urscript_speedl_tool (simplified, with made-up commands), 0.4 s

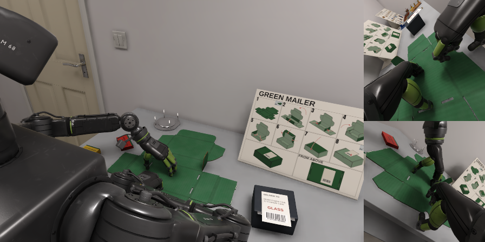R -122 654 631, 9 98 18, 42 -20 89, 29, tips 16 17 107, 16 77 108, 6 44 75, -10 40 66, -21 39 60. L -98 653 753, 1 100 3, -95 0 31, 87, tips 7 2 123, 18 -99 124, 1 -101 123, -13 -98 122, -28 -98 105. Base. Camera 1488, -1 50 87, 100 1 0

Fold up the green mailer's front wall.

right: speedl(in_tool([-0.001, 0.000, 0.021, 0.00, 0.00, 0.00]), a=5)
right: rq_move(180)
right: set_thumb([0.000, 0.000, 0.000])
right: set_index([0.000, 0.000, 0.000])
right: set_middle([0.000, 0.000, 0.000])
right: set_ring([0.000, 0.000, 0.000])
right: set_little([0.000, 0.000, 0.000])
left: speedl(in_tool([0.000, 0.000, 0.000, 0.00, 0.00, 0.00]), a=5)
left: rq_move(31)
left: set_thumb([0.000, 0.000, 0.000])
left: set_index([0.000, 0.000, 0.000])
left: set_middle([0.000, 0.000, 0.000])
left: set_ring([0.000, 0.000, 0.000])
left: set_little([0.000, 0.000, 0.000])
set_base([0.000, 0.000, 0.000])
